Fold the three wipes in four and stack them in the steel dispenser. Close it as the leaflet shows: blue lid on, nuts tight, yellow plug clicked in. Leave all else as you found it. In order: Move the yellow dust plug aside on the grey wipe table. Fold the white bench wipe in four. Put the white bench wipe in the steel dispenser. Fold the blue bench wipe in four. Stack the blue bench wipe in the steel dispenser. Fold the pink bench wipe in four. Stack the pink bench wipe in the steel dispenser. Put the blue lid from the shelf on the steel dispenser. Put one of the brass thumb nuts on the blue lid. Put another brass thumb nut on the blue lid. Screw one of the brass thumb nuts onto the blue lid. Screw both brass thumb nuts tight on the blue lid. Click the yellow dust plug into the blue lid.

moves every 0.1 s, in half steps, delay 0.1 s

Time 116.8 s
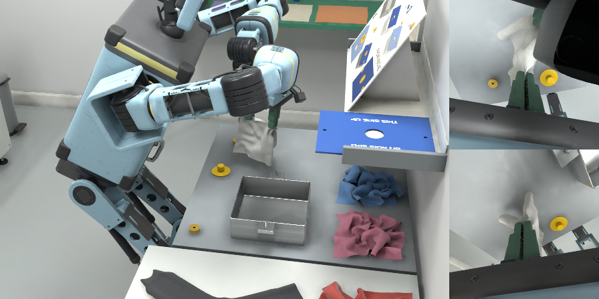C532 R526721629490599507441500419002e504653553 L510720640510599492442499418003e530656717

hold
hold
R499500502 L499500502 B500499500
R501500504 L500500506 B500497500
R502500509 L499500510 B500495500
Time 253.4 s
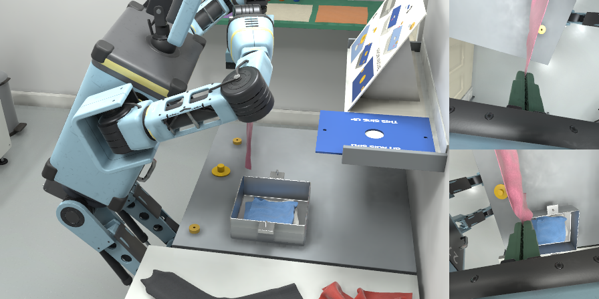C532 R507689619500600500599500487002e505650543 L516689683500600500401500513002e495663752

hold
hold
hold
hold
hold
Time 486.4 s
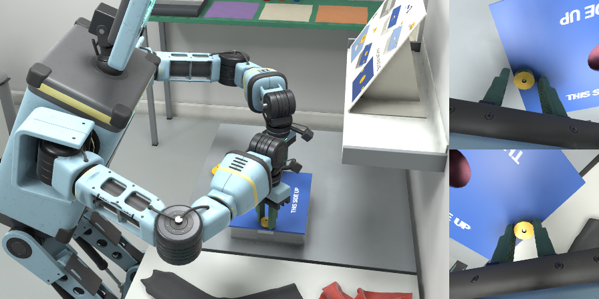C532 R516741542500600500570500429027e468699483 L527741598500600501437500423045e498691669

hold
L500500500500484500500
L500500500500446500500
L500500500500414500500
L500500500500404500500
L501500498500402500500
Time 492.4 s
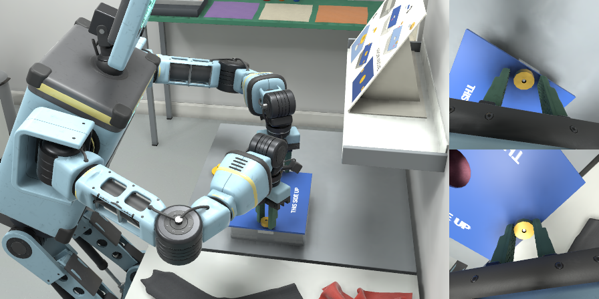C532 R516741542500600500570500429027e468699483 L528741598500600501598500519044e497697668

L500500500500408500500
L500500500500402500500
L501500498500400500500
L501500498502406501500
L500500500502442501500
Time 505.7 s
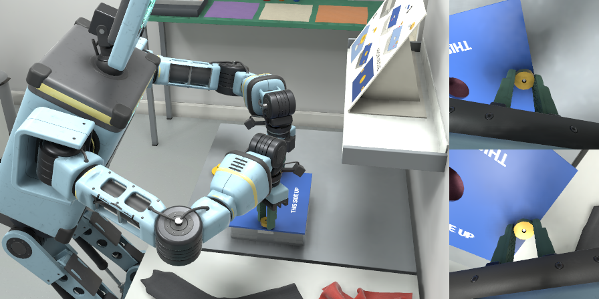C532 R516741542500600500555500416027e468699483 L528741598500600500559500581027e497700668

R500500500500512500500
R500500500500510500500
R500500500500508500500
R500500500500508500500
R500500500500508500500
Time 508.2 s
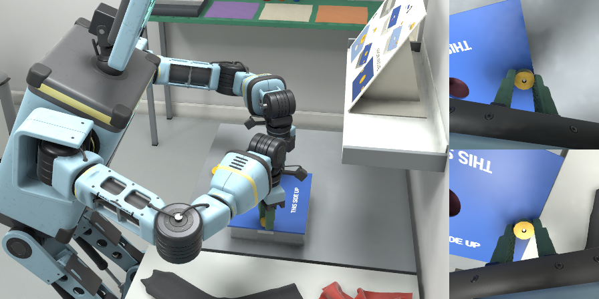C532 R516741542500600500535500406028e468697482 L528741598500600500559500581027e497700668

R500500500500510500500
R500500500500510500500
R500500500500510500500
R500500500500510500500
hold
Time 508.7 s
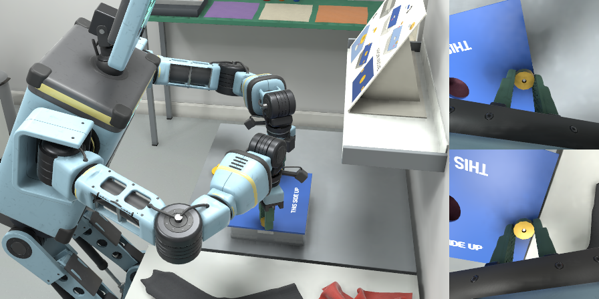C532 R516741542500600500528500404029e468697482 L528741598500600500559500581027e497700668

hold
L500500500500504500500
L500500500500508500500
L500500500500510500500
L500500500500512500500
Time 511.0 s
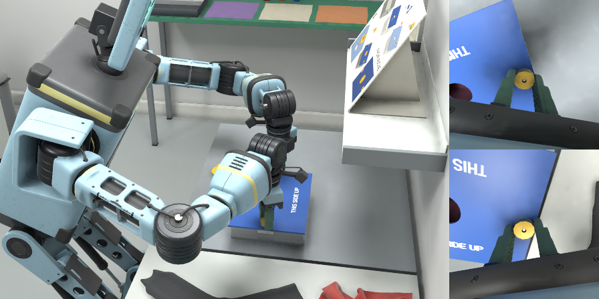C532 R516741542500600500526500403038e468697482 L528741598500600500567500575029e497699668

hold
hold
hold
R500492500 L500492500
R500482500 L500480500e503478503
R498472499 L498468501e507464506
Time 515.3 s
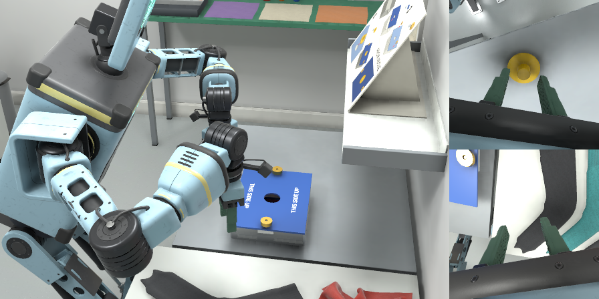C532 R493717514500600500526500403050e445681457 L487752628500600500566500575044e479701704

L500510500500500500497
L501510498e501496502
L501512498e501496502
L500512500e498506501
L500510500e498508501
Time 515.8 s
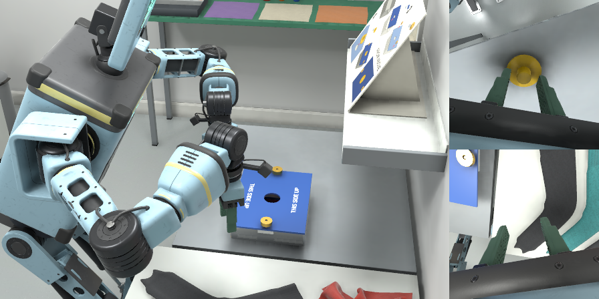C532 R493717514500600500526500403050e445681457 L487755627500600500566500575041e479702704

L500508500
L500506500
L500504500
hold
hold
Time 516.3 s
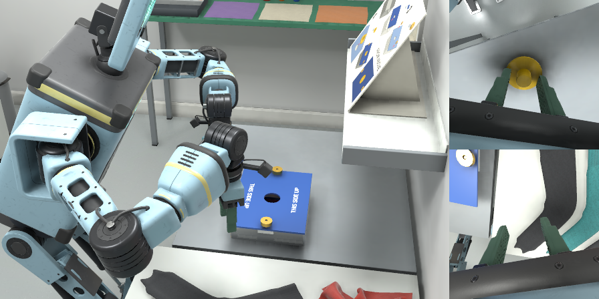C532 R493717514500600500526500403050e445681457 L487757627500600500566500575041e479703704

L500500500500500500460
hold
hold
hold
hold
hold
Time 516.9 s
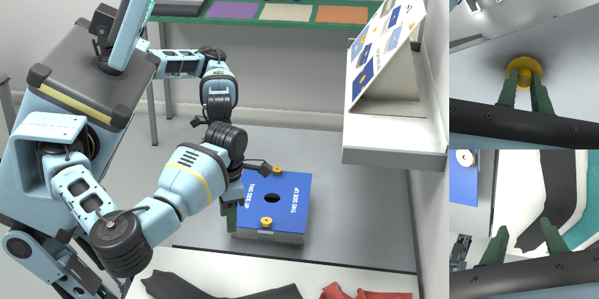C532 R493717514500600500526500403050e445681457 L487757627500600500566500575021e479703704

L500492500
L500482500
L502470499
L503462497500502500500
L504456493
L505454491
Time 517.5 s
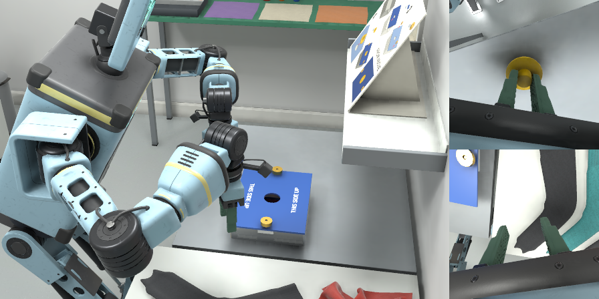C532 R493717514500600500526500403050e445682457 L488750627500600500567500575021e480699704

L508452486499500502500
L512452480
L513456475500500500500
L516464471
L517472469
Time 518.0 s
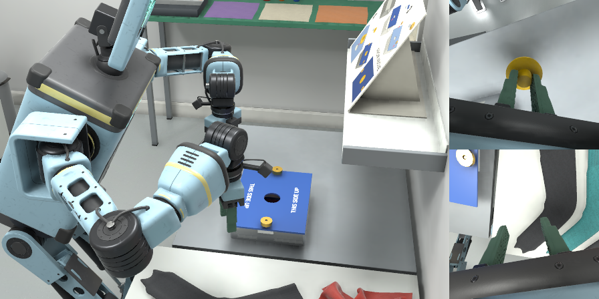C532 R493717514500600500526500403050e445681457 L490738622500600500567500575021e485695699

L519478468e522484467
L521484462e523486463
L522486458e524488459
L523488455e524480459
L524488453e522470458
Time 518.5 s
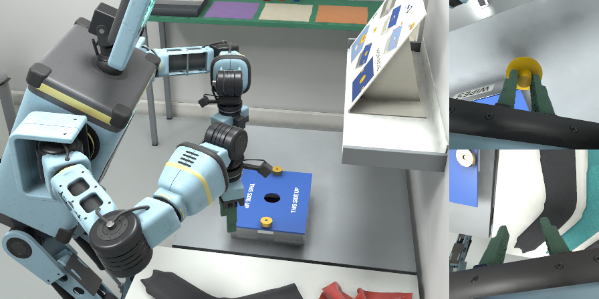C532 R493717514500600500526500403050e445682457 L496732611500600500567500575021e493690686

L523492455e519478455
L525496455e516490457
L525498455
L523500457
L523500457
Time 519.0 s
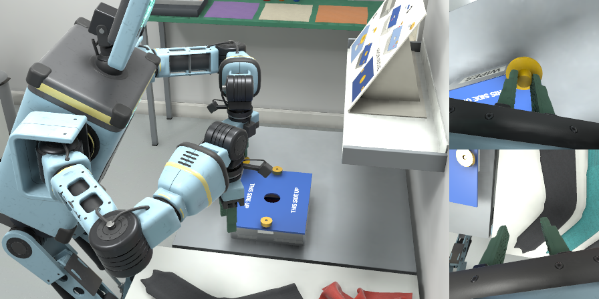C532 R493717514500600500526500403050e445681457 L503730599499600500567500575021e497687674

L523500457
L523500457
L525502457
L525502457
L523502457
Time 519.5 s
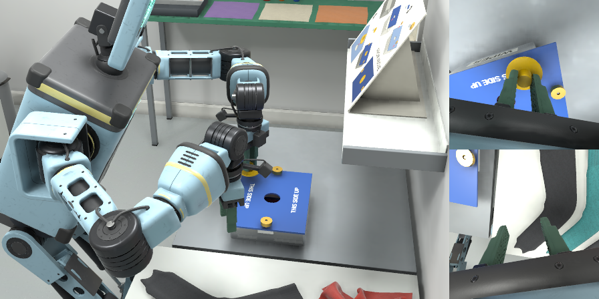C532 R493717514500600500526500403050e445681457 L509731587499600500567500575021e499687662

L522504458
L519504462
L514504471
L509504482
L505502491
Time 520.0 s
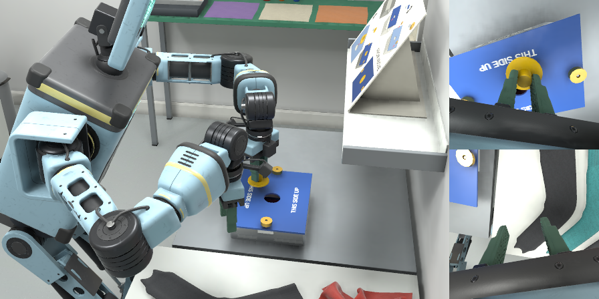C532 R493717514500600500526500403050e445681457 L514731577500600500567500575021e500686653

hold
hold
hold
L504500499
L507500496
L511500491
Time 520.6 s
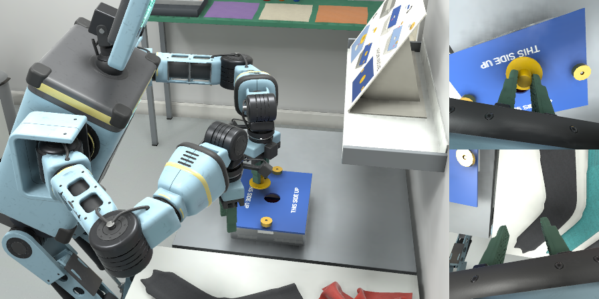C532 R493717514500600500526500403050e445681457 L515732576500600500567500575021e500686652

L514502487
L515502485
L515502485
L514504487
L513506489
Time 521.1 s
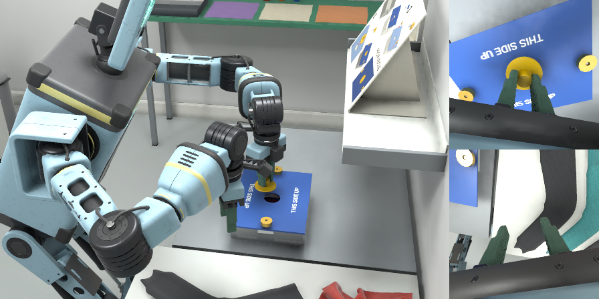C532 R493717514500600500526500403050e445681457 L518732573500600500567500575021e500686648

L513508489
L511508491
L508512492
L507514491
L505512495
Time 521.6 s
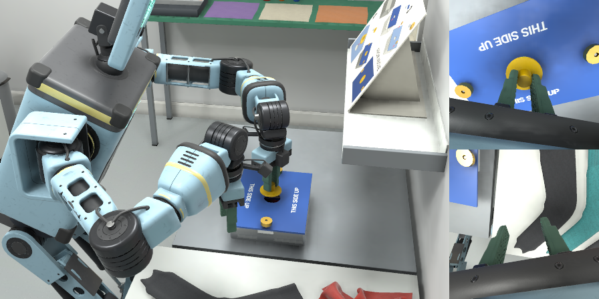C532 R493717514500600500526500403050e445681457 L521734570500600500567500574021e499687644

L505508497
L502504499
hold
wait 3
L500502500
hold
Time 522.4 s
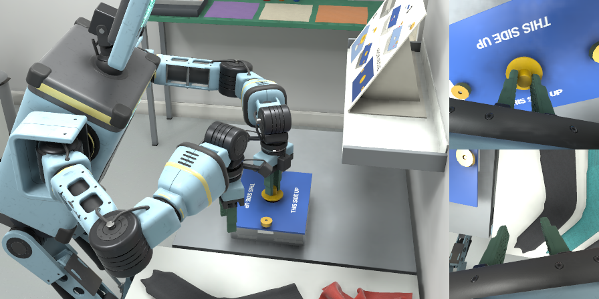C532 R493717514500600500526500403050e445681457 L522736569500600500567500575021e499688643

L500504500
L500504500
L500504500
L500504500
hold
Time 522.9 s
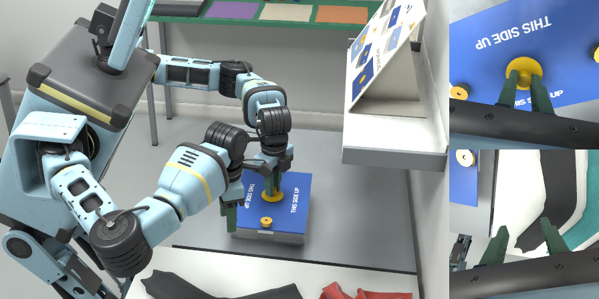C532 R493717514500600500526500403050e444681457 L522737569500600500567500575021e499688643

L498504501
L498504499
L500504500
L500504500
L500504500
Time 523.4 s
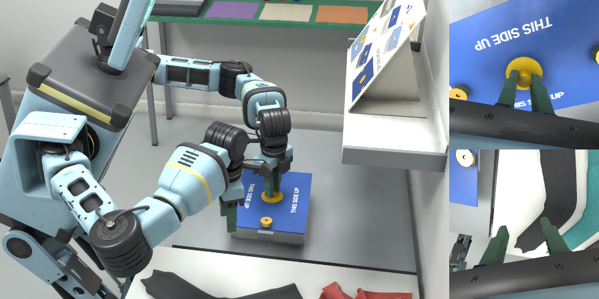C532 R493717514500600500526500403050e444681457 L522738569500600500567500575021e499689643

L500504500
L500504500
L500500500
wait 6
L500504500
L500510500
L500516500500498500500
L500520500
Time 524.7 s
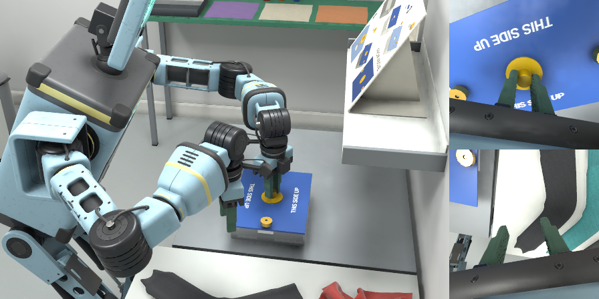C532 R493717515500600500526500403050e445681457 L522739569500600500567500575021e499689643

L500526500500500500500
L500530500
L500532500
hold
L499534502
hold
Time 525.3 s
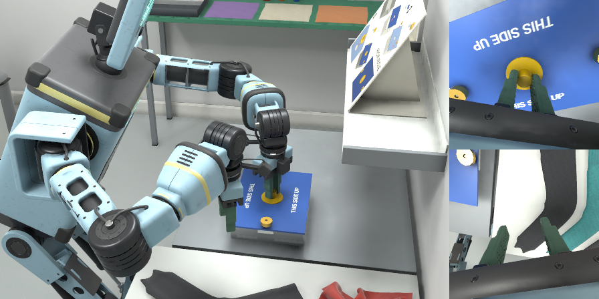C532 R493717515500600500526500403050e444681457 L522739569501600499566500575021e499689644

hold
L500534500
hold
hold
L499536502
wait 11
L502516501
L500526500
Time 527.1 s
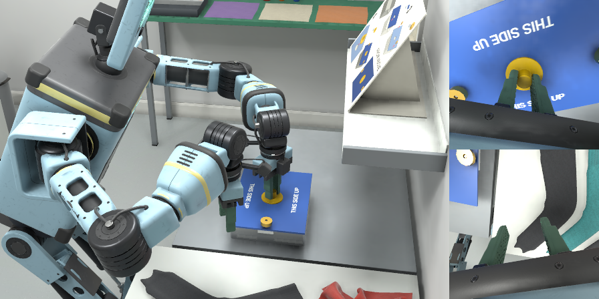C532 R493717515500600500526500403050e444681457 L522740569501600499566500575021e499689644

L499528502
L499526502
L499524502
L500522500
L500520500
L499518502
L499514502
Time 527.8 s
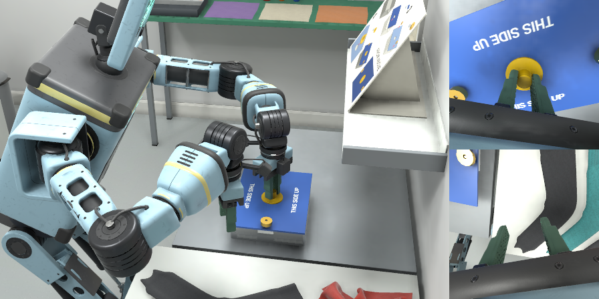C532 R493717515500600500526500403050e445681457 L522740569501600499566500575021e499689644

hold
hold
L500512500
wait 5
L499510502
hold
L499506502
hold
L500502500
hold
L499498502
hold
L499496502
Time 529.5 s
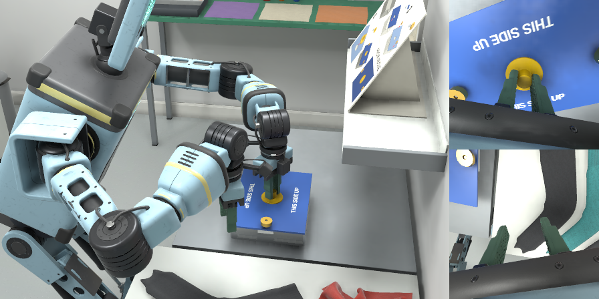C532 R493717514500600500526500403050e444681457 L522740569501600499566500575021e499689644

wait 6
L500500500500500500500
hold
hold
hold
L500500500500500500534
hold
hold
hold
hold
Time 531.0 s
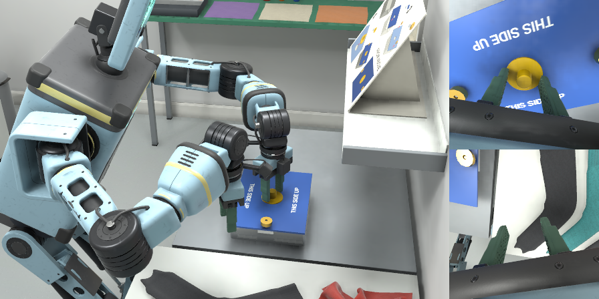C532 R493717514500600500526500403050e445681457 L522739569501600499566500575055e499689644

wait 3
L499490502
L498478501
L498466501
L498460501
L498460506
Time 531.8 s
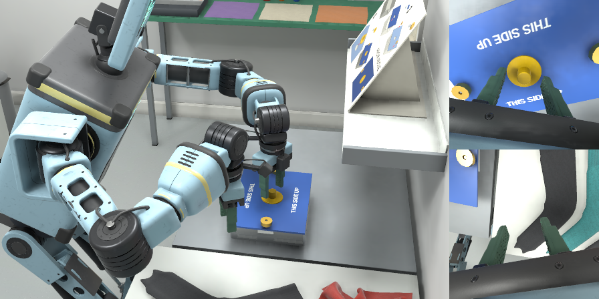C532 R493717514500600500526500403050e444681457 L522735570501600499566500575055e499687644

L497466512
L491470524
L486474534
L486476544
L484478549
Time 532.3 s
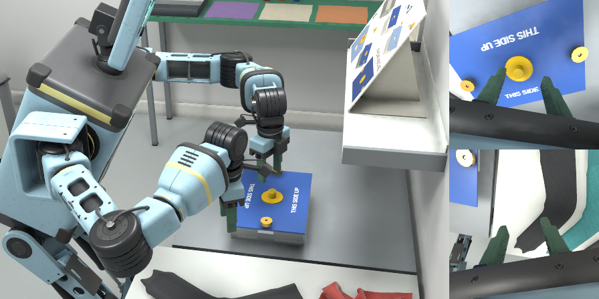C532 R493717514500600500526500403050e444681457 L520725576501600499566500575055e500682652

L483482553501500502500
L483486553e497484555
L484488549e494472557
L484488548
L485488546
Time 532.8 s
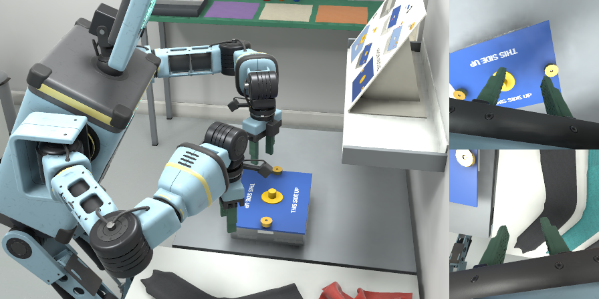C532 R493717514500600500526500403050e445682457 L515721590500600500566500575055e499678666

L485492546
L485492546
L485492546
L484494548
L483496547
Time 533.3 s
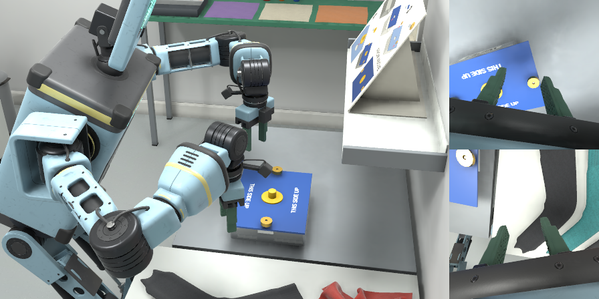C532 R493717514500600500526500403050e445682457 L511718602500600500566500575055e496678679

L483496547
L484496548
L485496546
L487498540
L489500530
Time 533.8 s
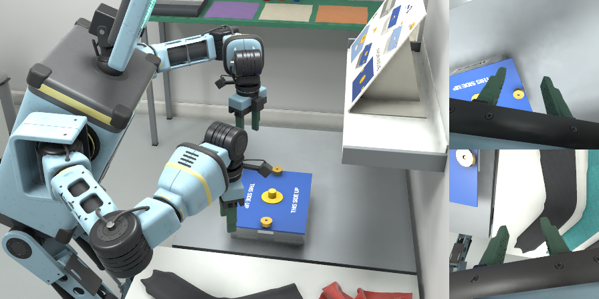C532 R493717514500600500526500403050e445682457 L507717615500600500566500575055e491679691

L494500521
hold
L499500502
hold
hold
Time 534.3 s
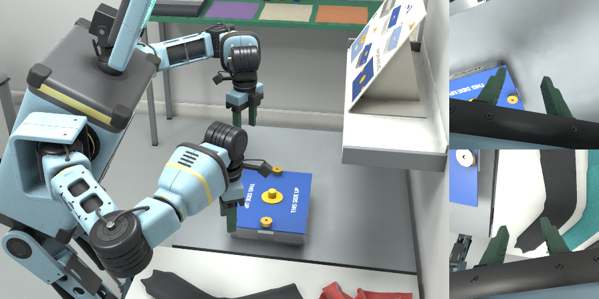C532 R493717514500600500526500403050e445682457 L506717619500600500566500575055e490679693

hold
hold
hold
hold
hold
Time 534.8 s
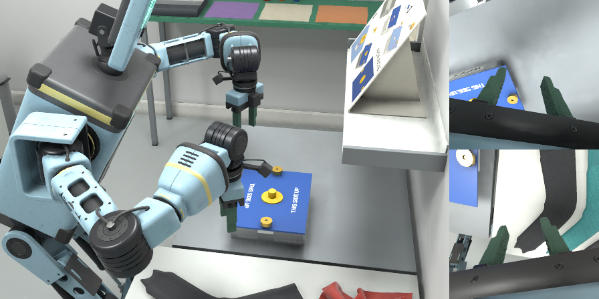C532 R493717514500600500526500403050e445682457 L506717619500600500566500575055e490679693

hold
hold
hold
hold
hold
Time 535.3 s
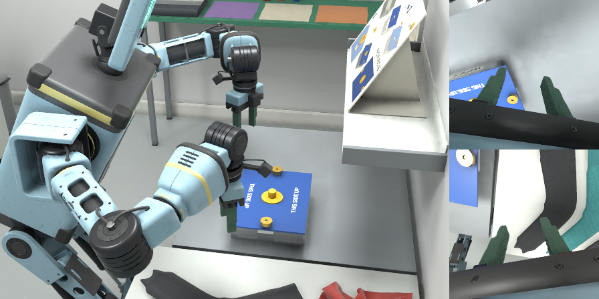C532 R493717514500600500526500403050e445682457 L506717619500600500566500575055e490679693

done
